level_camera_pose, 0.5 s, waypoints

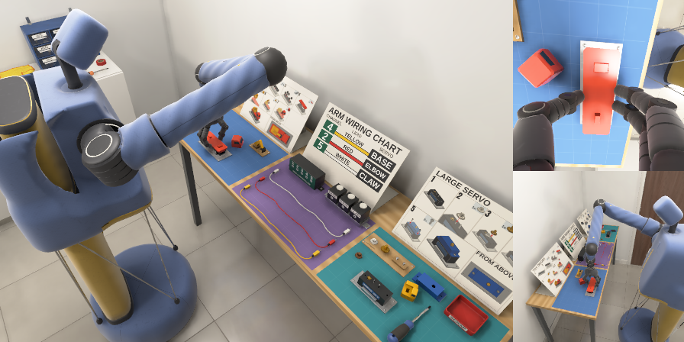R -209 1100 1375, -1 100 -1, -79 -2 -61, 47, tips 0 -35 175, 15 35 177, -15 35 177. Base. Camera 1154, 0 69 72, 100 0 0
R448775594499600499421498439047t500500500i500500500m500500500 B500500500

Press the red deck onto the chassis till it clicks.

R448775594499600499421498439056t500495500i500505500m500505500
